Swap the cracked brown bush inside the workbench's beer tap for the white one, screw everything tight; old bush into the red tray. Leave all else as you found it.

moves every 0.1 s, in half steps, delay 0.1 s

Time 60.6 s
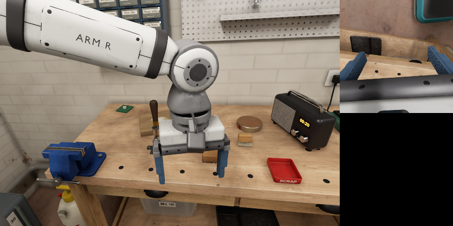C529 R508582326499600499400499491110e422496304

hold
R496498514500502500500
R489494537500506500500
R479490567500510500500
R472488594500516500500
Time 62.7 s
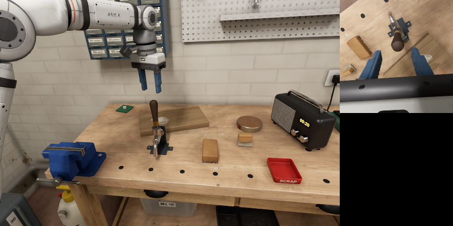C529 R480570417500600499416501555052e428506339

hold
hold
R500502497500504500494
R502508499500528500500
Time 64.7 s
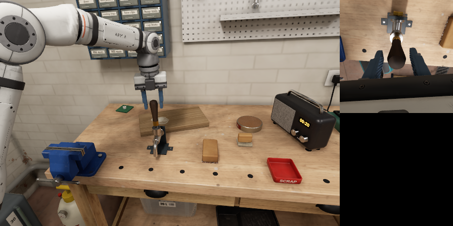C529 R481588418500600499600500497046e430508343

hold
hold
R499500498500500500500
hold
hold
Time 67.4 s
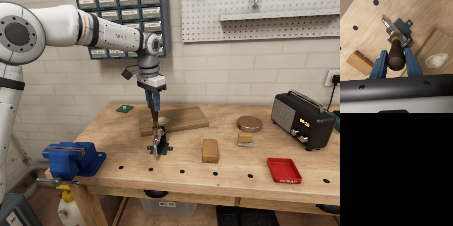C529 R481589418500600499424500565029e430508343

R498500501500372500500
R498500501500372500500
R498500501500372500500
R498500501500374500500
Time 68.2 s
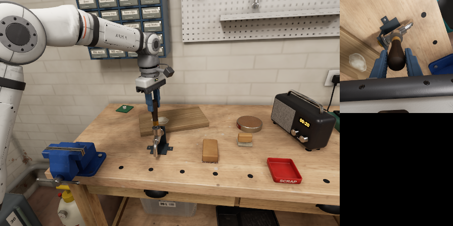C529 R481588418500600499453499412029e431508343

R498500501500372500500
R498500501500380500510
R498500501500422500507
R498500501500476500500
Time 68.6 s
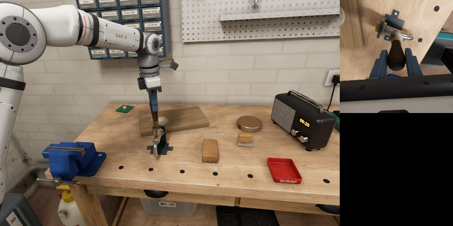C529 R481588418500600499538499408029e430508343

R500500500500544500500
R502500499500596500500
R502500499500624500500
R500498500500628500500
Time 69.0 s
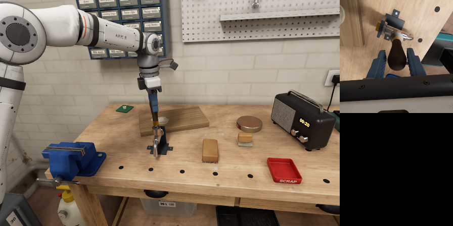C529 R481589418500600499521499402036e431508343

R499498498500628500500
R499500498500628500500
R500500500500628500500
R500500500500626500500
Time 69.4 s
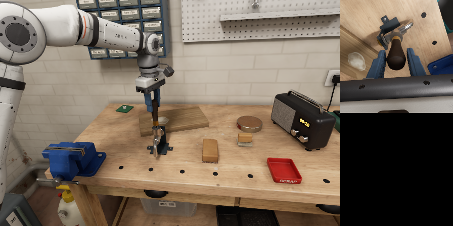C529 R481588418500600499436499423036e430508343

R500500500500626500500
R500500500500628500500
R500500500500628500500
R500500500500628500500
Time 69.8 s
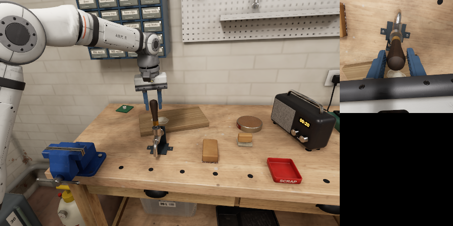C529 R481588418500600499400500502036e430508343

R500498500500628500500
R500498500500628500500
R500500500500626500500
R500500500500626500500
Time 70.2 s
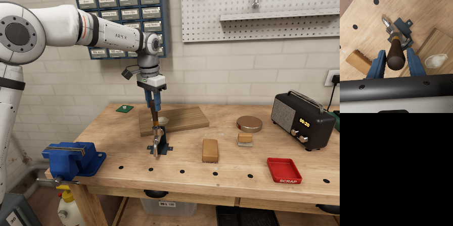C529 R481588418500600499440500580036e430508343

R500500500500628500500
R500500500500628500500
R500500500500628500500
R500500500500626500500
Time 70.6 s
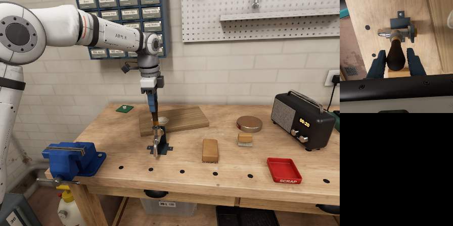C529 R481588418500600499524501597036e430508343

R500500500500626500500
R500500500500620500483
R500498500502580499500
R499498498502524499500
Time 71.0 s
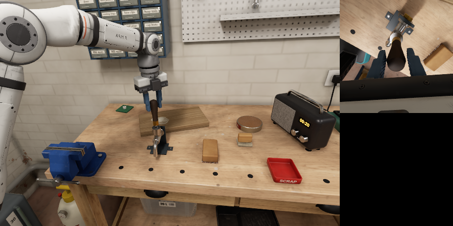C529 R481589418500600499590501543036e431509343

R499498498500456500500
R499498498500404500500
R500498497500378500500
R502498499500372500500
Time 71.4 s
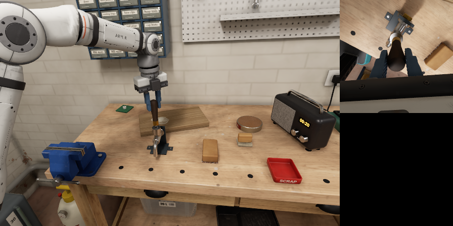C529 R481589418500600499581500559029e430508343

R502498499500372500500
R502498499500372500500
R502498499500372500500
R501498502500372500500
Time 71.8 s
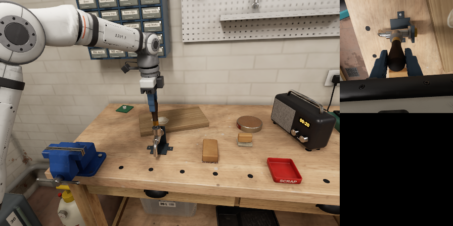C529 R481588418500600499504501600029e430508343

R501498502500372500500
R501498502500372500500
R501498502500372500500
R501498502500374500500
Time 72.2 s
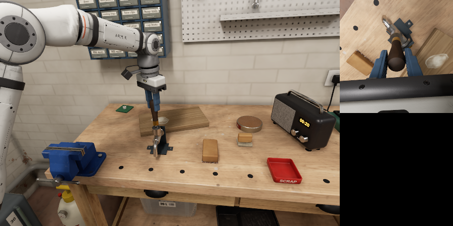C529 R481588417500600499424500565029e430508343

R500498503500374500500
R500498503500372500500
R500498503500372500500
R500498503500372500500
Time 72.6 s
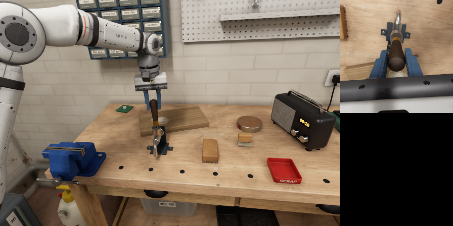C529 R481588417500600499402500482029e430508343

R498498504500372500500
R497498502500372500500
R497498502500372500500
R497498502500372500500
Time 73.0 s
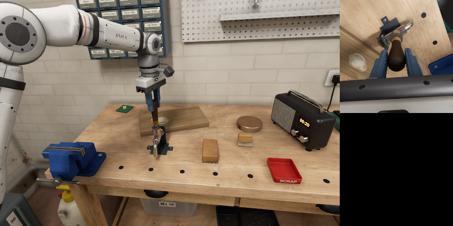C529 R481588417500600499453499412029e430508343

R497498502500372500500
R497498500500380500500
R497498500500422500500
R497498500500468500500
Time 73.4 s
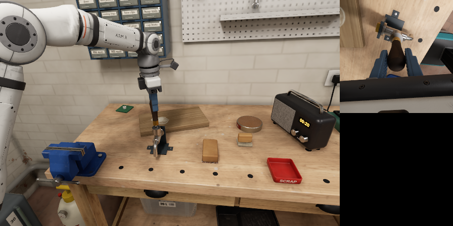C529 R481588418500600499538499408029e430508343

hold
hold
R497498500500502500510
R497498500500510500507
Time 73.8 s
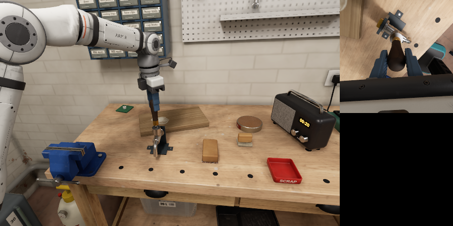C529 R481588418500600499551499414029e430508343

R497498500500550500500
R499500498500596500500
R500500500500622500500
R500500500500628500500
